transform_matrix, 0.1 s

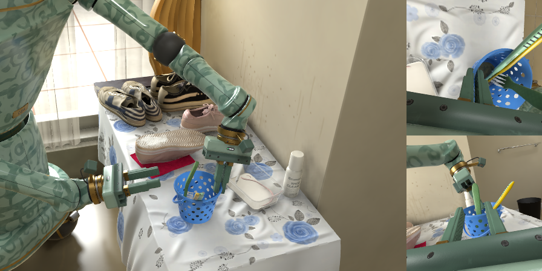R 575 -22 115, 83 51 23, 52 -86 1, 37. L 715 52 85, 2 -38 -92, -85 -49 18, 4. Camera 1032 -902 903, -30 78 -55, 91 40 7
right matrix: -0.201 0.517 0.832 0.575 -0.107 -0.856 0.506 -0.022 0.974 0.012 0.227 0.115; gripper: 0.037
left matrix: 0.519 -0.854 0.024 0.715 -0.786 -0.488 -0.380 0.052 0.336 0.179 -0.925 0.085; gripper: 0.004

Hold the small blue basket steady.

right matrix: -0.206 0.517 0.831 0.538 -0.110 -0.856 0.505 -0.044 0.972 0.013 0.233 0.128
left matrix: 0.519 -0.855 0.024 0.715 -0.786 -0.488 -0.380 0.052 0.337 0.178 -0.925 0.085
